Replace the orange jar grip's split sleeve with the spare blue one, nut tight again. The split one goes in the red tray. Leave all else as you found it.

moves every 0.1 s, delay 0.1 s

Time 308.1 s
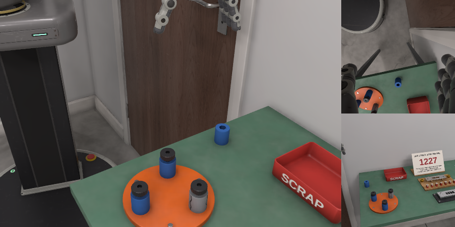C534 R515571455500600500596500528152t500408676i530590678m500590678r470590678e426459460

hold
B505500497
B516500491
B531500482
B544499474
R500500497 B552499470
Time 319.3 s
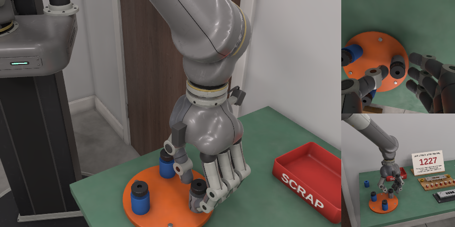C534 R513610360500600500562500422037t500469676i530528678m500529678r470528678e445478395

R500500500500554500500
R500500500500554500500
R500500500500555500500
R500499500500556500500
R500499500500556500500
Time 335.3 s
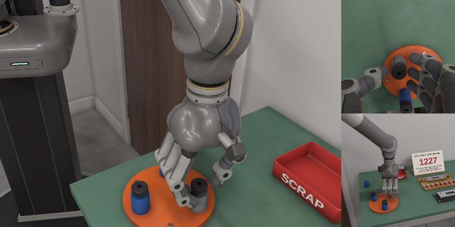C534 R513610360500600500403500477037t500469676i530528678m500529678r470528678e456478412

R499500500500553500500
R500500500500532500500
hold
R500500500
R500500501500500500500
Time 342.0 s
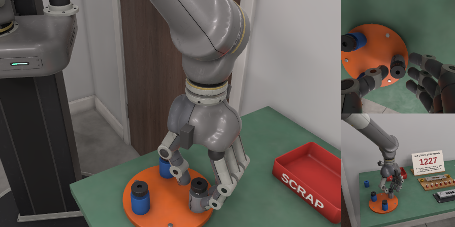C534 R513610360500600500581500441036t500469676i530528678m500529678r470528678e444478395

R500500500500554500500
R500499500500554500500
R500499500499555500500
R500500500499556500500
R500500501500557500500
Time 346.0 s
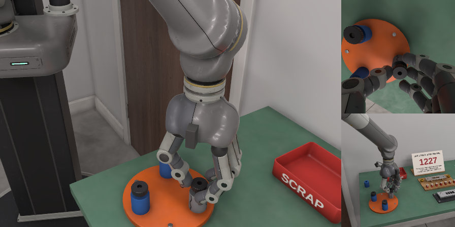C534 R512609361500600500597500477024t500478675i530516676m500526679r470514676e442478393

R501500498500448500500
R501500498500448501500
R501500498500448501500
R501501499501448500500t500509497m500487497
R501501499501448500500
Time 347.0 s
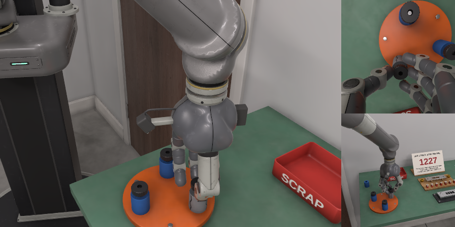C534 R513609360500600500477500597024t500480675i530516676m500527679r470514676e433485378

hold
R500501500500499500500
Rt500507498m500486496
R499500501t500508498r500499500
R499495501
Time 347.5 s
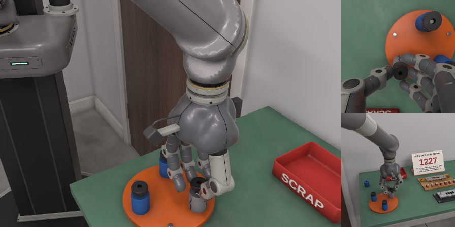C534 R513609360500600500452500588024t500479675i530516676m500527679r470514676e432486376

R500489500t500509497
R506483499500504500500t500506498i500501501m500488497r500502501
R514480498500509500500
R526486497500513500500i500501500m500488496
R538495495500515500500
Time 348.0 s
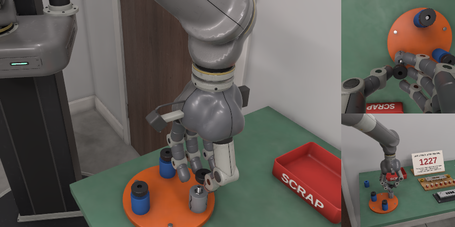C534 R516602359500600500458500591025t500479676i530517677m500527679r470514677e432484379

R543502495500516500500t500507498i500499500m500487496r500499500
R543507495500516500500t500509497i500499500m500487496r500498499
R533515496499515500500
R523525497499514500500t500510496i500498499m500486495r500498499
R512531498499514499500t500510497m500486496
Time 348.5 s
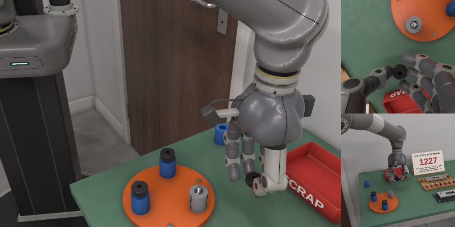C534 R537605357499600501487499599024t500479676i530516677m500526679r470513676e450497380

R503533499499513499500
R499527500500510499500
R499520500500507499500
R500514500
R500509500499501499500t500504499i500502501m500488497r500502501
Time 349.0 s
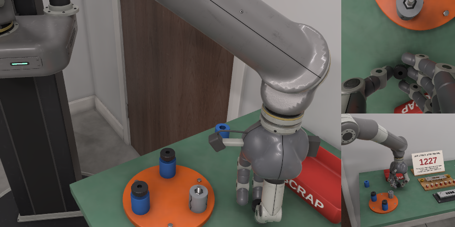C534 R540620356499600501509499600024t500480676i530515676m500527679r470512676e455506379

R500504500t500502499i500504501m500490497r500504501
hold
Ri500502501m500490497
Rt500507498i500499500m500489497r500499500
Rt500506498m500491498
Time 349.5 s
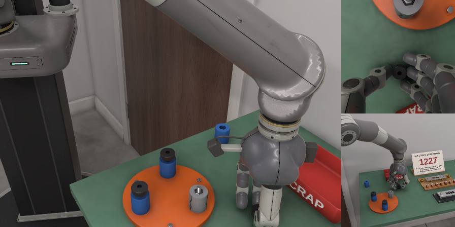C534 R540622356500600500510500600025t500477676i530518677m500526679r470516677e456507379

Rt500502499i500499500m500497499r500499500
Rt500499500i500501500m500501500r500501500
Rt500498500i500503500m500502500r500503500
Rt500497500i500505500m500503500r500505500
Rt500496500i500505500m500505500r500506500
Rt500488500i500512501m500512500r500514501
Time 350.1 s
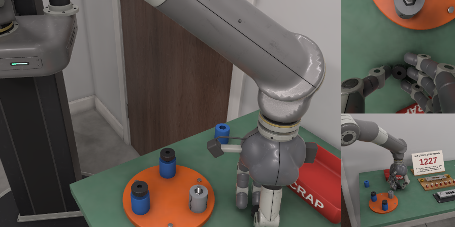C534 R540623356500600500510500600029t500475676i530520677m500527679r470517677e456507379

Rt500484499i500513501m500515499r500515501
Rt500485499m500513499r500512501
Rt500495499m500509499
R500499500t500501500m500499500
R500491500501497500500i500502500m500493500
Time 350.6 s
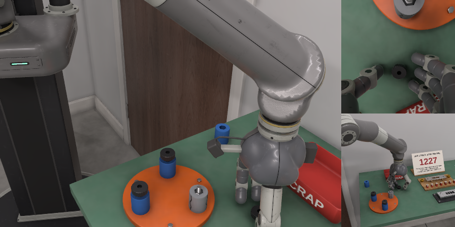C534 R540623356500600500510500600061t500459676i530533678m500543678r470534678e456507379

R499479500501493500500i500501500m500492500
R497466500501489500500
R494459500502486500500t500501500e486483498
R480465501502484501500
R464478503502483501500
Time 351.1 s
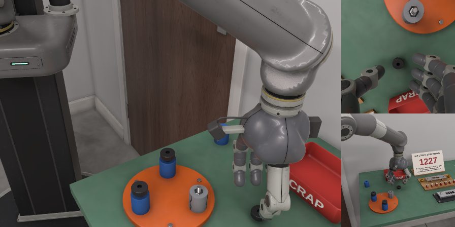C534 R539609357500600502494498600051t500462676i530535678m500536678r470534678e451500379

R454489506503483501500
R453497506503484501500
R461507505502488501500
R472514503502492501500
R485519502501496501500
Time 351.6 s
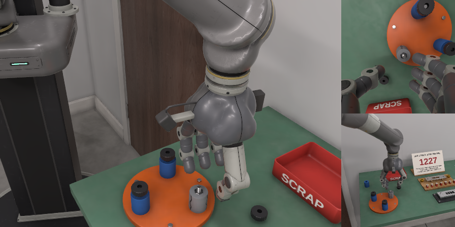C534 R517604359499600505464495593050t500463676i530535678m500536678r470534678e434487377

R494523500
R499522501
R500518500
R500510499
hold
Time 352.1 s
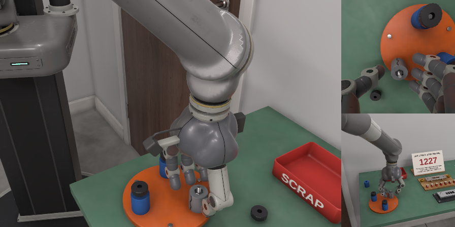C534 R513615360498600505461494592050t500463676i530535678m500536678r470534678e434491374

hold
Rt500503500i500497500m500497500r500496500
Rt500512500i500488500m500489500r500488500
Rm500489500r500488500
Rt500512500i500488500m500489500r500488500
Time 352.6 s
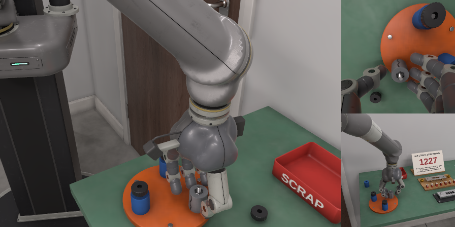C534 R513616360498600505461494592038t500469676i530528678m500530678r470527678e434492373

R500500500t500505500i500495500m500502500r500495500
Rt500499500i500495500r500496500
Rt500504498i500499499m500496499r500499499
Rt500509497i500497499m500492499r500496499
R500499501t500514495i500495498m500489498r500494498
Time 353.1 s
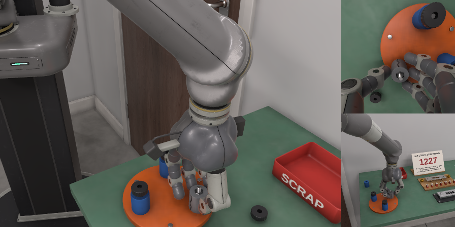C534 R513616360498600505461494592031t500475675i530519678m500529678r470519678e434492373

R500491500
R499482501t500512496m500488497
R499475501
R500473500i500499500m500487497
R505471501500499500500r500499500
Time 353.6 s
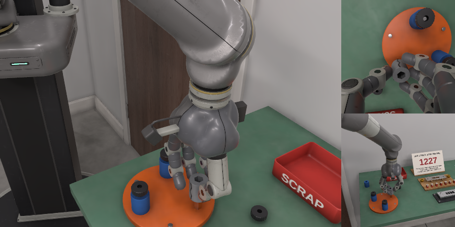C534 R513608360498600505461494592029t500478675i530515676m500530679r470514676e432488375

R512470503500498499500t500510497i500499500m500486496
R528481508500497499500
R544494511499496499500
R552501513499496499500i500499500m500484496r500499500
R552502513499496498500
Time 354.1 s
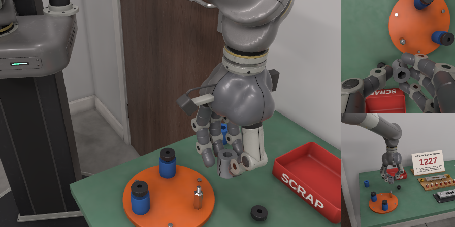C534 R528598363499600505456496590029t500479675i530514676m500530679r470513676e438487379

R551501514499496497500
R552501514498495497500
R552502513498496498500
R551502513499496498500
R547502512499496497500
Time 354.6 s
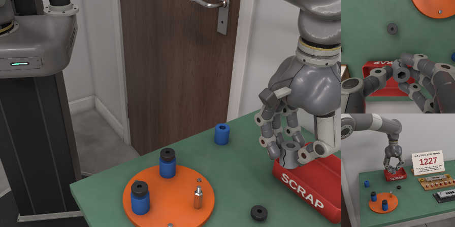C534 R557599371502600503449498586028t500479675i530513676m500530679r470512676e459503386

R541501510499497497500
R533503508499498498500
R523508505499498498500
R512508503
R504503500499500499500
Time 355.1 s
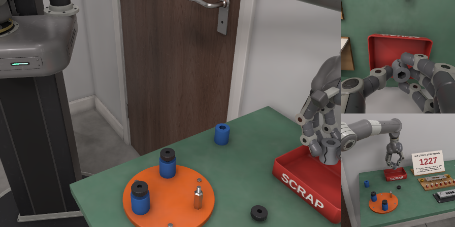C534 R575601375505600503444500583028t500479675i530513676m500530679r470512676e476522398

hold
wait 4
R500499500
Rm500483495
hold
hold
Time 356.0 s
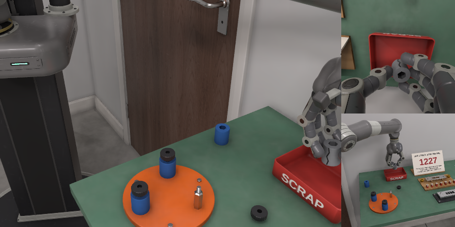C534 R576601375505600502445501583028t500479675i530513676m500530679r470512676e477523399

R499508502500499499500
R499517504499499498500
R499524503
R499525502
R500522501
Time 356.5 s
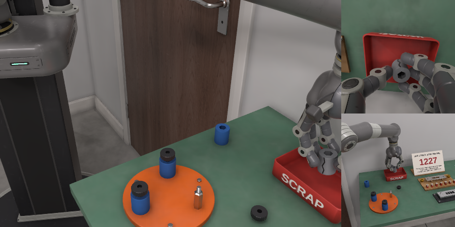C534 R576610377507600501444503583028t500479675i530513676m500530679r470512676e476523397

R500516500501499500500
R500511501501499501500
R500507500501500502500
R500504500
hold
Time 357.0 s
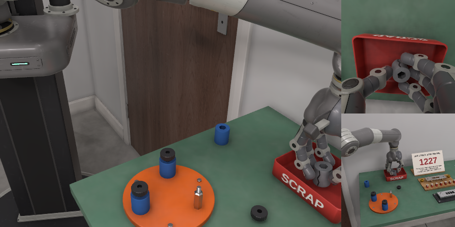C534 R576617377505600503443501582028t500479675i530513676m500530679r470512676e478529398

hold
hold
hold
hold
Rt500505499m500491498
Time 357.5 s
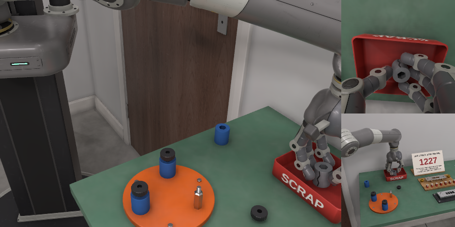C534 R576617377505600503444501583028t500479675i530513676m500530679r470512676e478530398

Rt500500499m500499500
Rt500499500i500502500m500502500r500502500
Rt500498500i500503500m500503500r500503500
Rt500497500i500505500m500504500r500505500
Rt500491500i500512501m500506499r500513501
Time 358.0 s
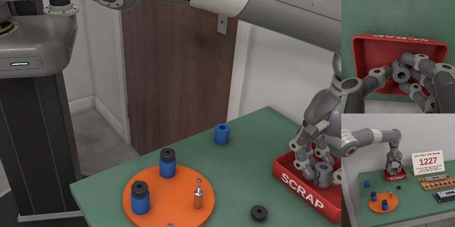C534 R576617377505600503444501583033t500476675i530515676m500533679r470514676e478530398

Rt500487500i500517501m500508499r500518501
Ri500514501m500503499r500515501
Rt500494500i500509501m500498499r500509501
Rm500495500r500504501
R499494500500501500500
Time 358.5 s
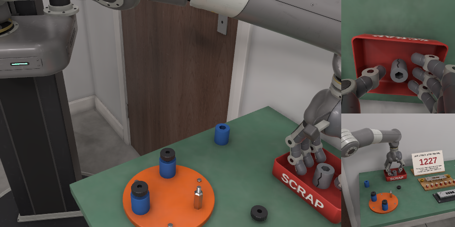C534 R576617377505600502444501583050t500464675i530533677m500537678r470533678e478530398

R499483500499504499500
R497470501499507499500r500501500
R494460502501510501500
R487463508502511502500e491472496
R478476517502511503500e482465490
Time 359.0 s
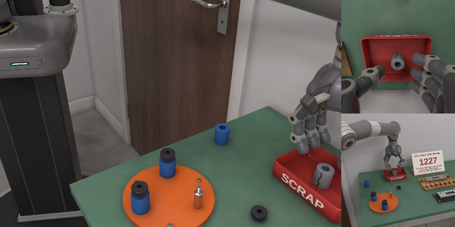C534 R574603377505600502454501589048t500464675i530534678m500534678r470534678e476521398

R470486522501510503500
R466493526501510503500
R463498530502512502500
R460500531502512502500
R459499532502512502500
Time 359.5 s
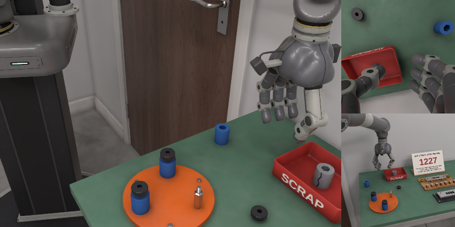C534 R556598392502600503475497597048t500464675i530534678m500534678r470534678e463499393

R459499533502513502500
R460500532502512502500
R463506530502510502500
R467512526502509502500
R479516517501505501500
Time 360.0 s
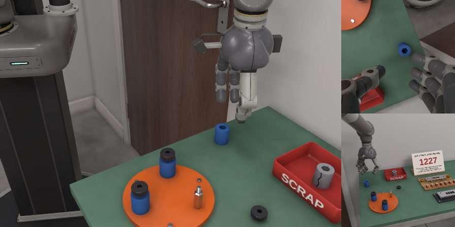C534 R534600409500600505497495600048t500464675i530534678m500534678r470534678e449482395

R491516506
R498511501
hold
hold
hold
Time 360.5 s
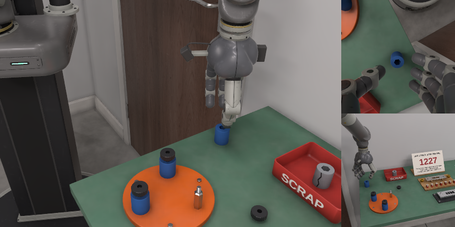C534 R530605412500600506500494600048t500464675i530534678m500534678r470534678e449481396

R500510500t500501501i500499501m500499500r500499500
R500521499t500502500i500499500m500498500r500498500
R500525499t500501500i500499500m500499500r500499500
R500524500
R499520500
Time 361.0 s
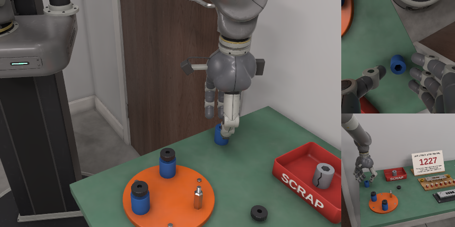C534 R530614412500600506500494600045t500465676i530533678m500533678r470533678e452485394

R500513500
R500506500
hold
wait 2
Rt500508500i500492500m500491500r500492500
Rt500512500i500488500m500488500r500488500
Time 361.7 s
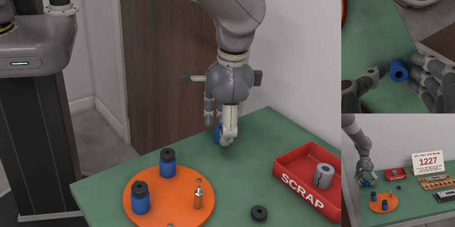C534 R530619412500600506500494600045t500465676i530533678m500533678r470533678e454488393

Rt500512500i500488500m500487500r500488500
Rt500501500i500499500m500498500r500499500
Rt500503498i500501499m500497498r500501499
Rt500508496i500499498m500495497r500499498
Rt500510496m500494497r500497498
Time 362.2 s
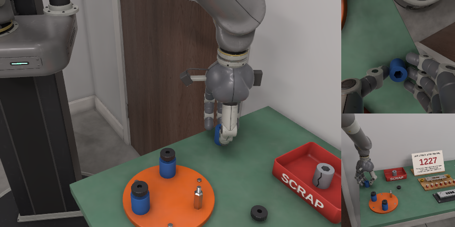C534 R530619412500600506500494600030t500472676i530523678m500526679r470524678e454488393

Rt500510497i500496499m500492498r500496499
R500494500500501500500t500508498m500490498
R500483500
R499470499500501500500m500488497r500499500
R499459497500502500500i500499500r500499500
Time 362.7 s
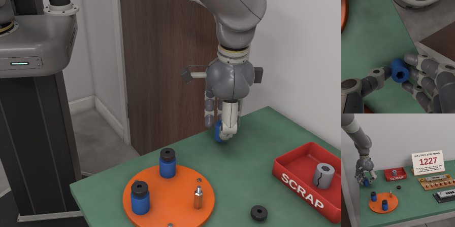C534 R530616412500600506501494600028t500476674i530519676m500527679r470519676e453486394

R496458486500503500500
R491466472500503500500
R486479459501503501500
R484492452501503501500
R484499450500503500500
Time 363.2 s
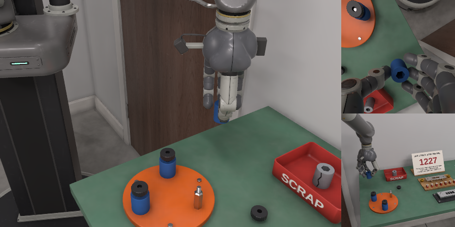C534 R526597401501600506505494600028t500476674i530518676m500527679r470519676e441477393

R484500450500503500500
R483500450500503500500
R483500450500503501500
R485501454499503501500
R487504461499503500500
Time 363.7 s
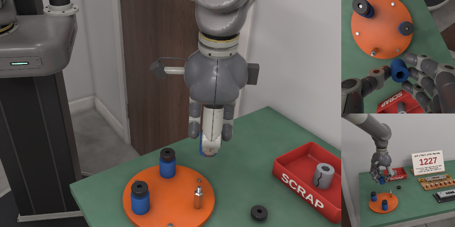C534 R517597373501600507511493599028t500476674i530518676m500527679r470519676e432478384

R491509472m500487496r500499500
R495514486
R499513496
R500506500
hold
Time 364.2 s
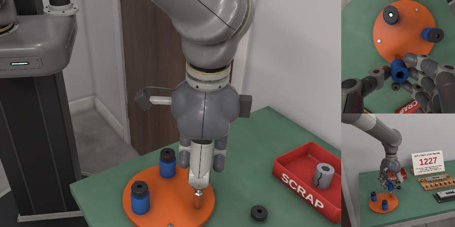C534 R513602360501600506514494599028t500476675i530518676m500527679r470518676e431482379

hold
hold
R500501500502500500500
R500503499505499499500
R500505498505499499500
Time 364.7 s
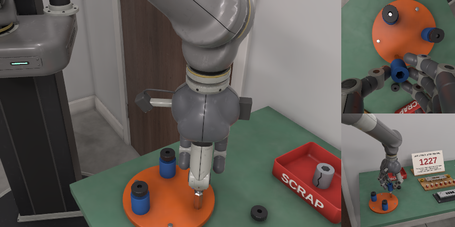C534 R513603360501600508513492599028t500476675i530518676m500527679r470518676e431483379

R500506499503499500500
R500506501
R500505500
R499505500
R500505500
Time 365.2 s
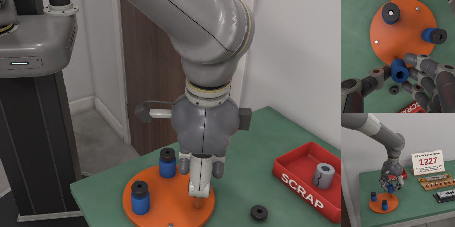C534 R513606359501599512512488599028t500476675i530518676m500527679r470518676e431486376

R500505500
R500505500
R499505500e499505496
R499505500
R500505500
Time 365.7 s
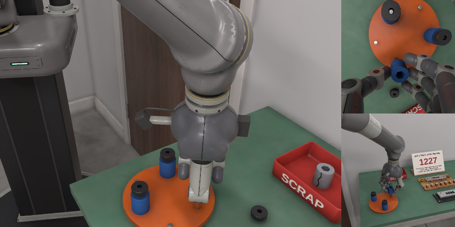C534 R513609360501599512512488599028t500476675i530518676m500527679r470518676e431488374

R500506500
R500506500
R500505500
R500505500
R500505500
